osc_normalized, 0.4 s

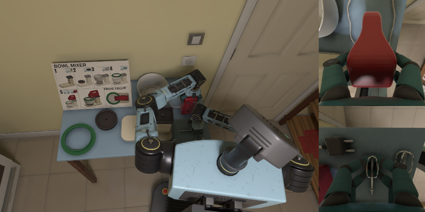R 416 5 20, 2 -11 -99, -98 -22 0, 5, tips 19 -10 130, 19 12 130, -19 11 130, -19 -10 130. L 551 72 141, 9 2 -100, 24 -97 0, 66, tips 19 41 131, 19 -42 131, -19 -42 131, -19 42 131. Base. Camera -142 207 1244, 49 2 -87, 12 -99 4

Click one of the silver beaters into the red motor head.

[0.000, 0.000, 0.000, 0.000, 0.000, 0.000, 1.00, 0.001, 0.004, -0.009, 0.000, -0.007, -0.007, 0.000, -0.008, -0.007, 0.000, 0.010, -0.015, 0.000, 0.000, 0.000, 0.000, 0.000, 0.000, 0.09, 0.000, 0.000, 0.000, 0.000, 0.000, 0.000, 0.000, 0.000, 0.000, 0.000, 0.000, 0.000, 0.000, 0.000, 0.000]
